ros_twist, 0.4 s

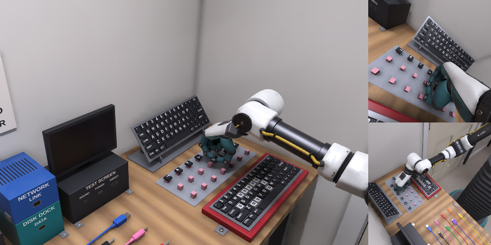R 529 -448 826, 0 0 -100, 99 -10 0, 4, tips 18 32 106, 18 60 108, 6 44 69, -9 40 61, -21 39 55. Base. Camera 202 226 1360, 47 -73 -49, -82 -56 5

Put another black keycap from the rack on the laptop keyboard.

twist: {linear: {x: -0.159, y: -0.004, z: 0.026}, angular: {x: 0.00, y: 0.00, z: 0.00}}
gripper: {position: 0.000}
thumb: {thumb_x: 0.000, thumb_y: 0.000, thumb_z: 0.000}
index: {index_x: 0.000, index_y: 0.000, index_z: 0.000}
middle: {middle_x: 0.000, middle_y: 0.000, middle_z: -0.004}
ring: {ring_x: -0.002, ring_y: 0.002, ring_z: -0.003}
little: {little_x: -0.001, little_y: 0.002, little_z: -0.002}
cmd_vel: {linear: {x: 0.000, y: 0.000}, angular: {z: 0.000}}
